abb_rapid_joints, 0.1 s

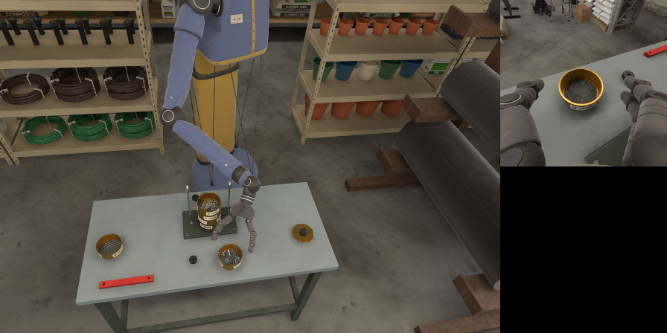R joints 33 35 -49 71 34 -69 149, 961 -580 86, 50 -69 -53, -81 -59 1, 142, tips 0 -83 176, 15 82 178, -15 82 178. Torso joints 931. Base. Camera 1545 -1018 1345, -53 44 -73, 58 81 8
MoveAbsJ [33.0,35.3,-48.5,71.1,33.8,-69.2,148.6], vmax, fine, tool0;
g_MoveTo 141.7;
Set_thumb [0.0,-82.6,176.5];
Set_index [15.2,81.6,178.1];
Set_middle [-15.2,81.6,177.9];
Set_torso [931.0];
Set_base [0.0,0.0,0.0];

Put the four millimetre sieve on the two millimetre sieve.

MoveAbsJ [32.8,35.2,-48.2,70.9,33.5,-68.9,148.7], vmax, fine, tool0;
Set_index [15.2,81.7,177.8];
Set_middle [-15.2,81.6,178.0];
